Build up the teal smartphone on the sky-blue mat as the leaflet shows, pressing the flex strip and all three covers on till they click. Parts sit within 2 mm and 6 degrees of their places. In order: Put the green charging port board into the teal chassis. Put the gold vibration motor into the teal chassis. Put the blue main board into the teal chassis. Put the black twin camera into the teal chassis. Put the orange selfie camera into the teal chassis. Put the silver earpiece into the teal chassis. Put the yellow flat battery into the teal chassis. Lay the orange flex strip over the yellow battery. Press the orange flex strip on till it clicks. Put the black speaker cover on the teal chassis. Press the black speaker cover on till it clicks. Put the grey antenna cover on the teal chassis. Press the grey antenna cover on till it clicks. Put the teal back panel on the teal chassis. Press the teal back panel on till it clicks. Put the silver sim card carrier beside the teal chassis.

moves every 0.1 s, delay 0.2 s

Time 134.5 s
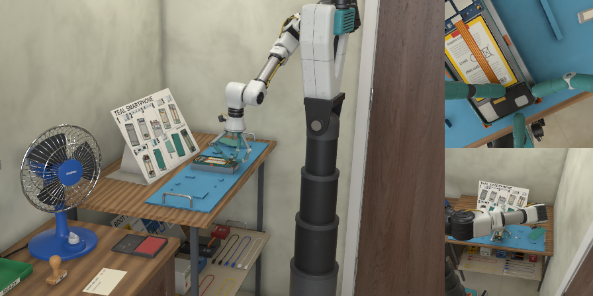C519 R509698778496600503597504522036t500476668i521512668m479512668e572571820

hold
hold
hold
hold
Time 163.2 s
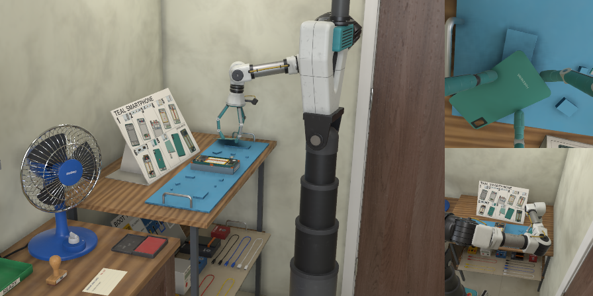C519 R510691845493600497442493419065t500460699i533519699m467520698e601599818

R495488449503485500500t500500501i500500501m500500501
R495492459502488500500t500501502i498499502m501499502
R497495474t500503501i498499501m502499501
Ri496498500
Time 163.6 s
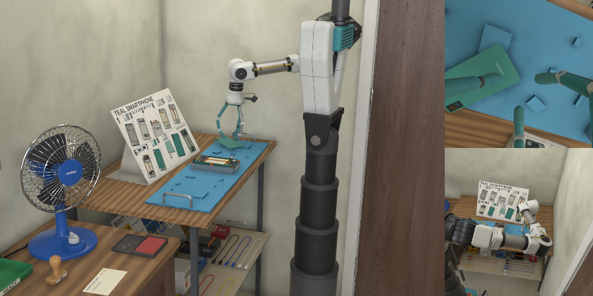C519 R509686831493600500454496411055t500464699i529517699m471517699e603597818

Rt500505500i495497500m504497500
Rt500504500m504498500
Rt500504500i496498500m504498500
Rt500505500i496497500m504498500
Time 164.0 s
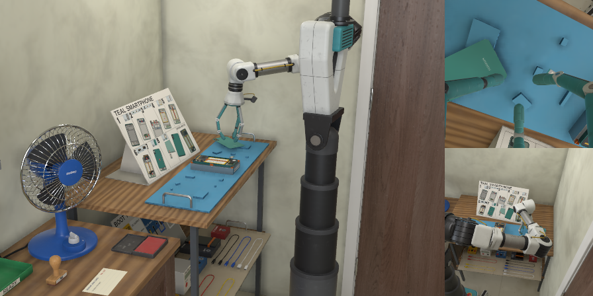C519 R508685828493600500458497409044t500471699i524514699m476514699e604598818

Ri496497500m504498500
Rt500504500i496498500m504498500
Rt500504500i495498500m504498500
Rt500504500i496498500m503498500
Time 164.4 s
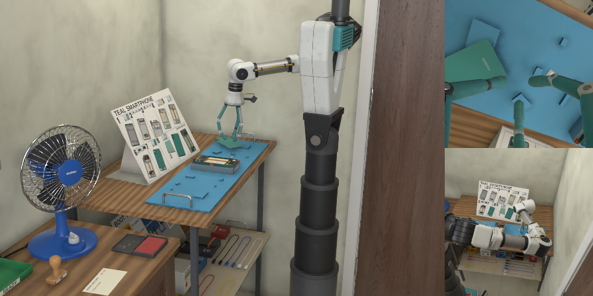C519 R508685828493600499458496409033t500476699i519510700m481512699e604598818

Rt500504500i496497500m503498500
Rt500504500i496497500m503498500
Rt500504500i496498500m503498500
Rt500504500i496498500m503498500
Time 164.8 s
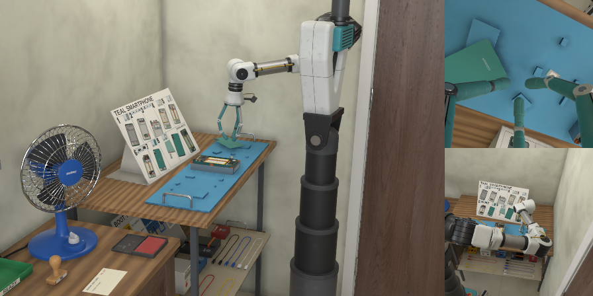C519 R508685828493600499458496409022t500481699i514508699m485509699e604598818

Rt500504500i496498500m503498500
Rt500504500i496498500m503498500
Rt500504500i496498500m503498500
Rt500504500i496498500m503498500
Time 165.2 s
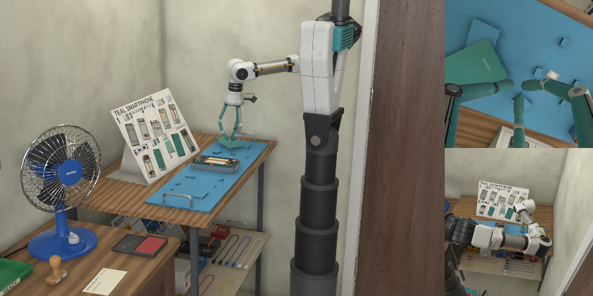C519 R508685828493600499458496409012t500487699i509505699m489507699e604598818

Rt500504500i496497500m503498500
Rt500504500i496498500m503498500
R501499499500501500500t500496500i506504500m497502500
R501499500500506500500t500490500i512507499m492505500
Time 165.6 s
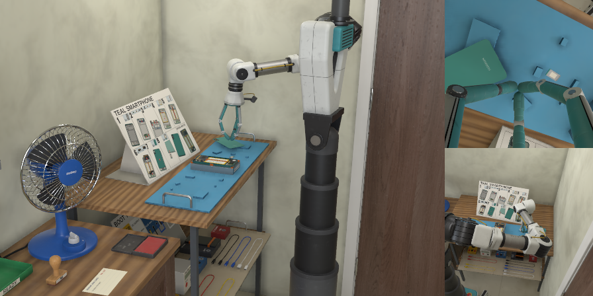C519 R508685828493600499458496409002t500492699i504502700m492504699e604598818

R501499503500514500500t500485500i516509500m487507500
R501498506499527499500t500484500i516509500m485508500
R501498510499541499500t500483500i515509500m485509500
R501498514498554498500t500483500i515508500m485509500
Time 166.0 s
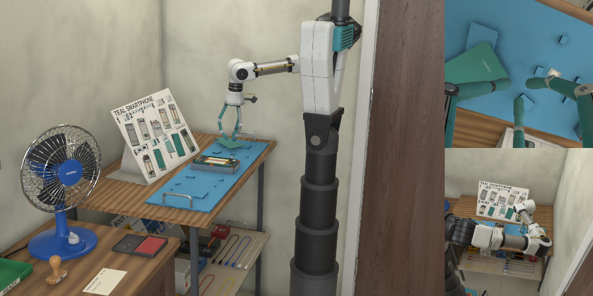C519 R508685828493600500449496414029t500479699i518510700m482510699e604598818

R501499517499564499500t500483500i515508500m485509500
R502499519499569499500t500484500i515509500m485509500
R503499520499572499500t500487500i512507500m488507500
R503498520499572500500t500493500
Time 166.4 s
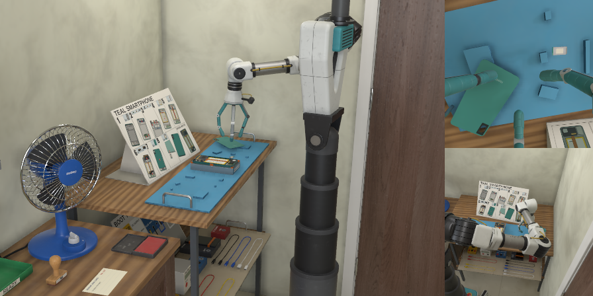C519 R508685834495600502409496460073t500456700i537521700m463521699e602600817

R502498520500572500500
R502499519501569500500
R502502517501564501500e491510496
R502508513501553501500
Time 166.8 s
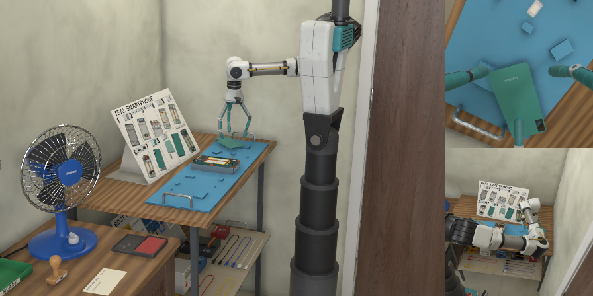C519 R509685841498600504408497540094t500447700i546527700m454527699e600604816

R502513510501540501500
R502516505501525500500
R501514502
R500509499501505500500
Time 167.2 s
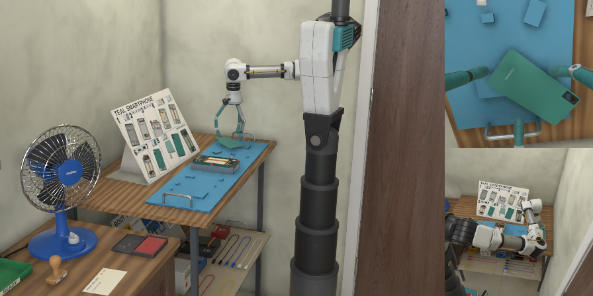C519 R510688846500600505446496584094t500447700i546527700m454527699e598607814

hold
hold
hold
hold
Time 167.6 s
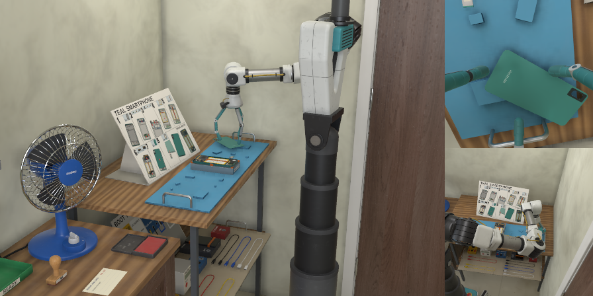C519 R510692846500600505452495588094t500447700i546527700m454527699e597609813

R500500499
R500502499
R500504499
R500504499501499501500
R501505499
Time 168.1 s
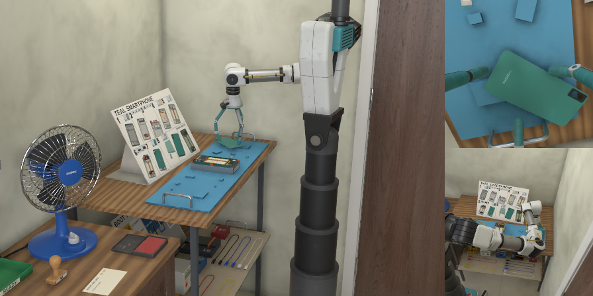C519 R510693847500600506452495588094t500447700i546527700m454527699e596610813

R501505499
R500505499
R500505498
R500505498
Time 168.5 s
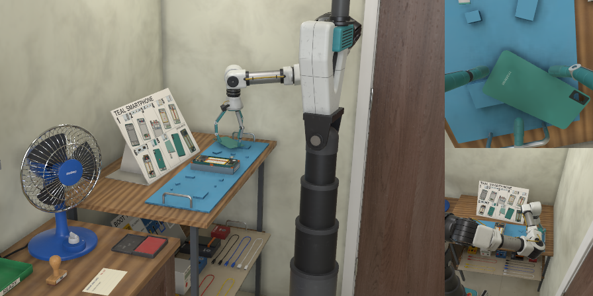C519 R510695847499600506451494587094t500447700i546527700m454527699e597610812

R501505498
R501504499
hold
hold
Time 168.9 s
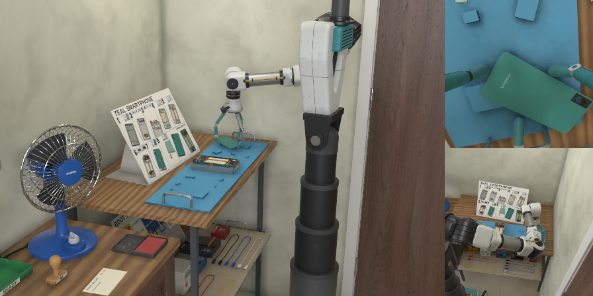C519 R510697847499600506451494587094t500447700i546527700m454527699e597611812

Rt500501500i499500500m501500500
Rt500505500i496498500m504497500
hold
Rt500505500i496497500m504497500
Rt500505500i496497500m504498500
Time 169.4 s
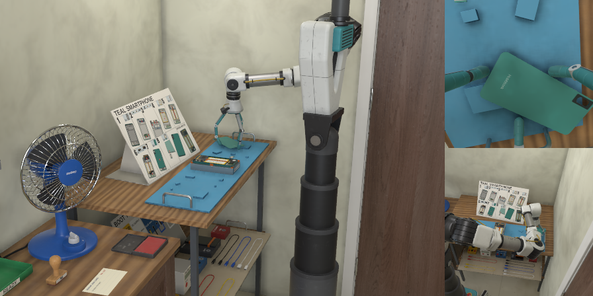C519 R510697847499600506451494587091t500449700i545526700m455526699e596612811

Rt500505500i496497500m505498500
Rt500501500i498499500m502499500
Rt500505499i492496499m508495499
Rt500507499i490495499m509494499
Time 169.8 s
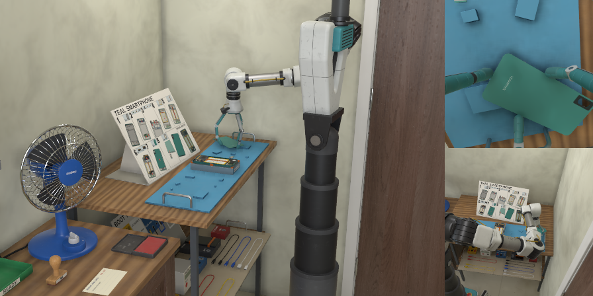C519 R510697847499600506451494587083t500454700i542524700m458524699e596612811

Rt500508499i490494499m509494499
Rt500508499i490494499
Rm509496499
Ri493496499m509495499
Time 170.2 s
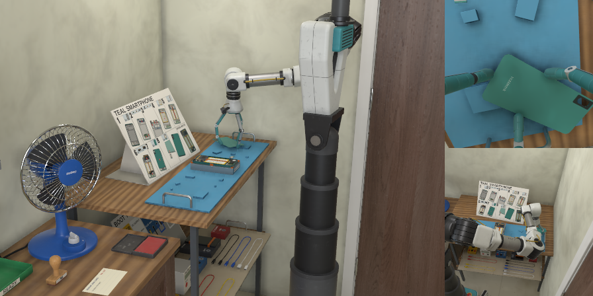C519 R510697847499600506451494587079t500455699i540523699m460522699e597611812

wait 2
R500498499
R500495499
R500492498
R500490498
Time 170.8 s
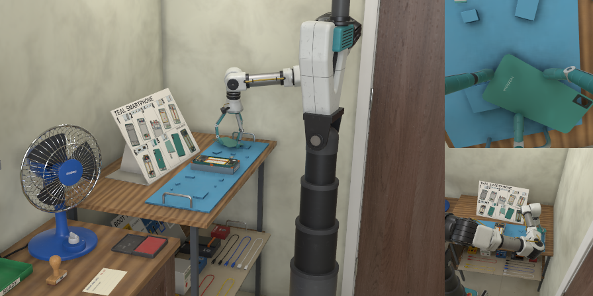C519 R510697847499600507451494587077t500455699i539522699m461522699e597611812

R500491496
R499493495
R499496495
R499497496
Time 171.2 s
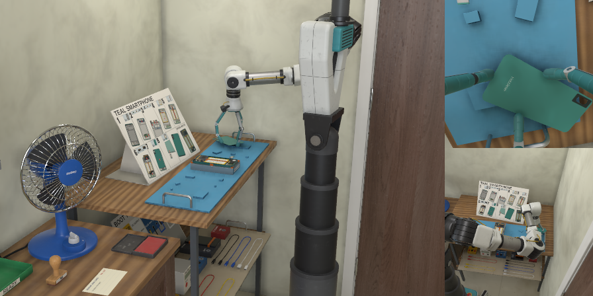C519 R510695847499600506451494587077t500456699i539522699m461523699e597611812

hold
hold
hold
R500493493500499500500
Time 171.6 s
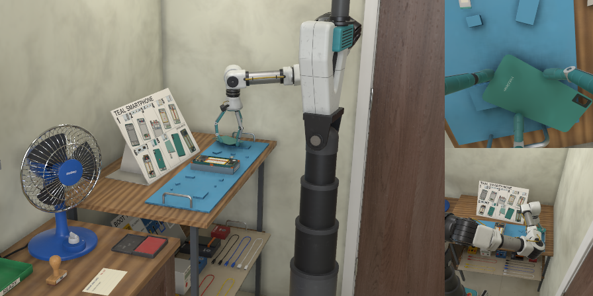C519 R509694846499600506451494587077t500456699i539522699m461522699e597611812

R499487485500496501500
R498478471500491501500
R496474456500487502500
R495478441500482502500
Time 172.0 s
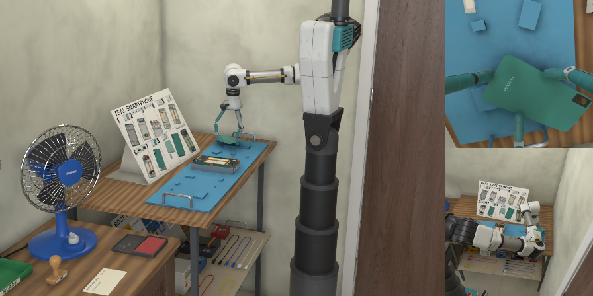C519 R509692843499600506449494586077t500456699i539522699m461522699e598610812

R493485428500479502500
R492492421500476502500e506504497
R492496418500476502500e502507496
R492498417500475502500
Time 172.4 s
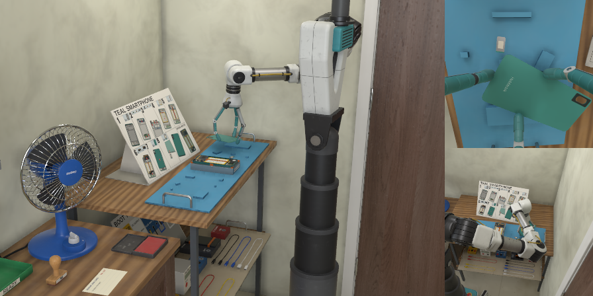C519 R507686824495600506433492574076t500457699i539522699m461522699e602609813

R492499417500476503500
R492499421501477503500
R493499428501478503500
R495500441501482502500
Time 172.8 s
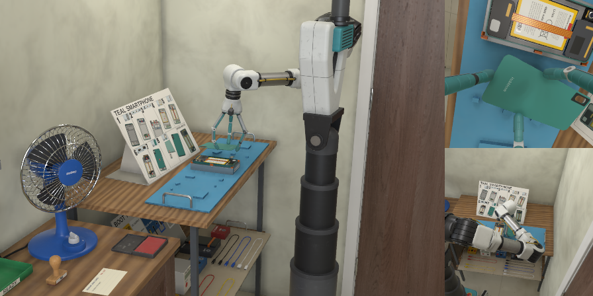C519 R504685797491599505415489552076t500457699i539522699m461522699e601613810

R496502455500486501500
R498505472i491497499
R499508485500496500500
R500507493500498500500
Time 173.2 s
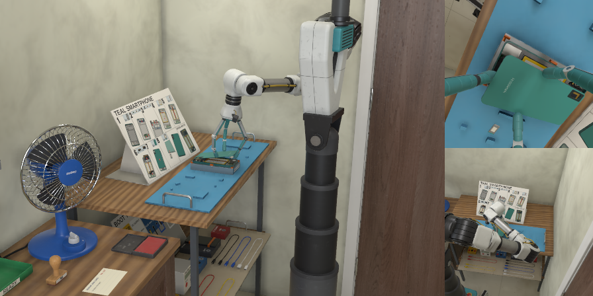C519 R502686777487599504407487533072t500460699i537521699m462521699e596620806

hold
hold
Ri495495500
hold
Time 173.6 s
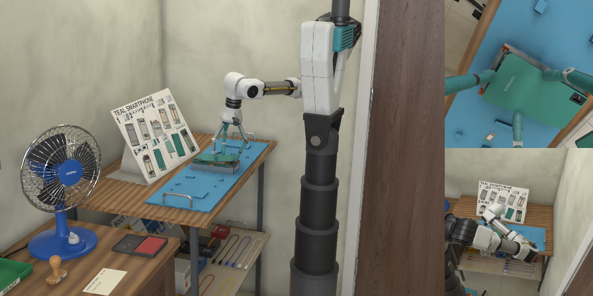C519 R502688775487599504406486532073t500458699i536522699m461520699e596621805

hold
R500499499500499500500
R501499500499498500500
R501500500498497499500
R501500501498496498500t500507500i493496499m508496500
R500500500498497497500t500508500i493496499
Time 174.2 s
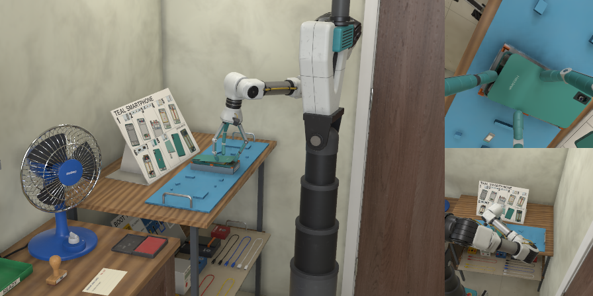C519 R502688775486599503406486531063t500461698i532518699m467518698e597620805

R499499500499498497500t500502501i498499501m501500501
Rt500503501i498499501m502499501
R500499499t500503501i498499501m502499501
R501499499500500499500t500504500i496498500
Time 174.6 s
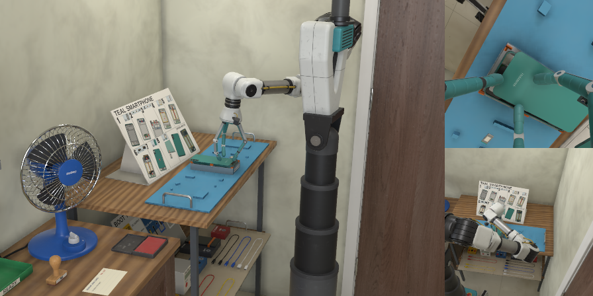C519 R502689776489599500405489528048t500468699i526514698m474515698e596620806

Rt500505500i496498500m504498500
Rt500505500i496498500m504498500
Rt500505500i496498500m504498500
Rt500505500i497498500m504498500
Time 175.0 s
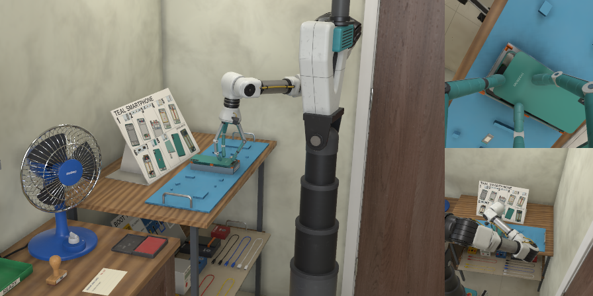C519 R502689776490600500404491528042t500472699i523513699m476514699e595620806

Rt500505500i497498500m504498500
Rt500505500i497498500m504498500
Rt500505500i497499500m504498500
Rt500505500i497499500m504498500
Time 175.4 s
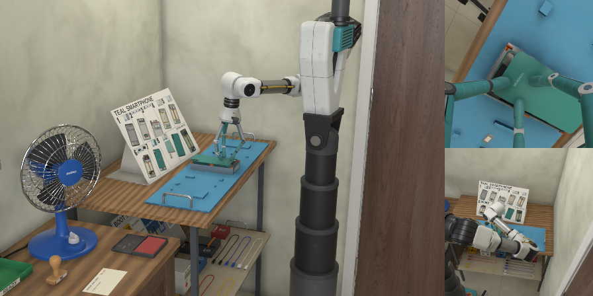C519 R502689776491600500404491528030t500479699i519510699m482511699e595620806

Rt500505500i497498500m504498500
Rt500505500i497498500m503497500
Rt500505500i497498500m503497500
Rt500505500i497498500m504498500
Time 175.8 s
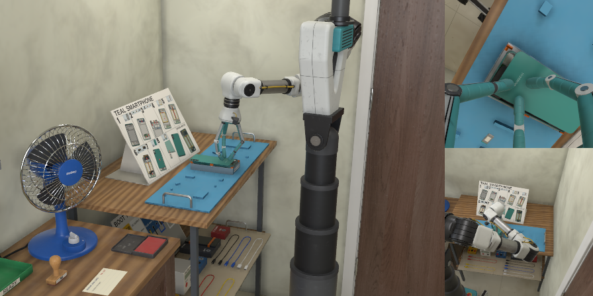C519 R502689776491600500404491528019t500486699i515509699m487508699e595620806

Rt500505500i497498500m504498500
Rt500505500i497498500m504498500
Rt500505500i497499500m504498500
Ri497499500m504498500
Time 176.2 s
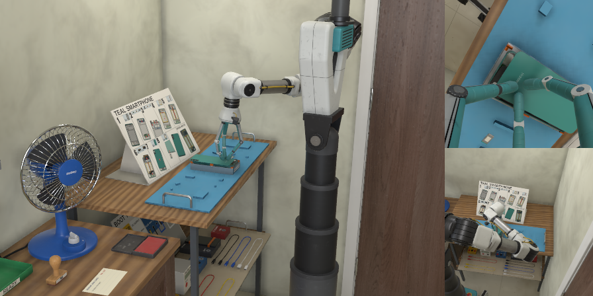C519 R502689776491600500404491528008t500493699i511506699m491505699e595620806

R498497499t500492500i502501501m496502500
R493494500500500499500t500485500i507504501m491505500
R483492502500500497500t500482500i512507500m486507500
R471493504500500494500t500485500i513507500m487507500
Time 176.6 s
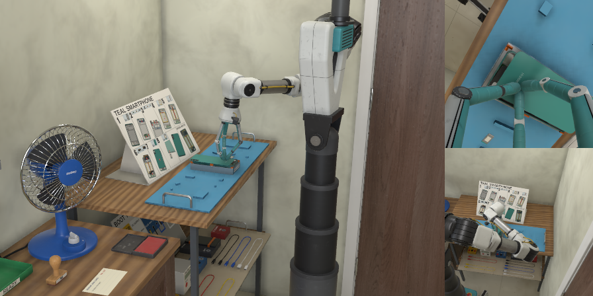C519 R502688776491600500404491528003t500494700i509505699m493504700e595620806

R465497505500500493500
R468502504500500494500
R477504502500500495500i501501500
R488503501
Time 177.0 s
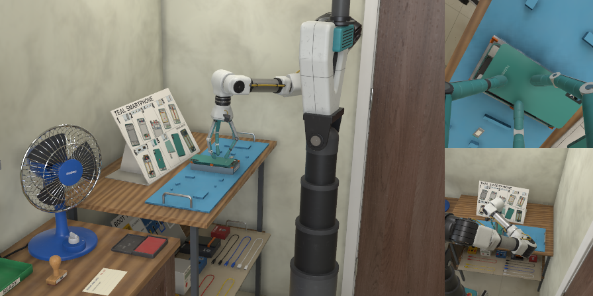C519 R495687777496600500404496528040t500474700i523513700m478513700e585621804

hold
hold
hold
hold
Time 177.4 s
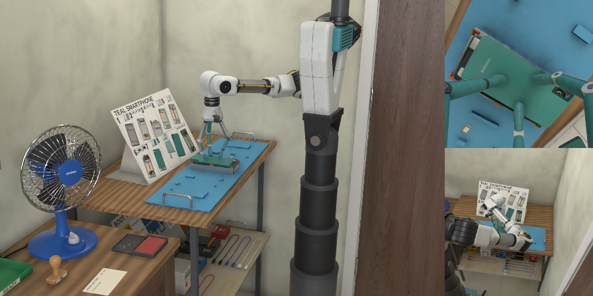C519 R489688778500600500404500528042t500473700i524514700m477513700e577622802

R500501499
R500503499
R500504499
R501504499
R501503499
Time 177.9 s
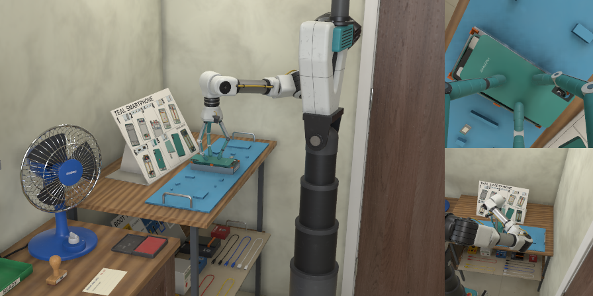C519 R489689778500600500404500528042t500473700i524514700m477513700e577622802

R500499499m499501500
hold
hold
R501499499
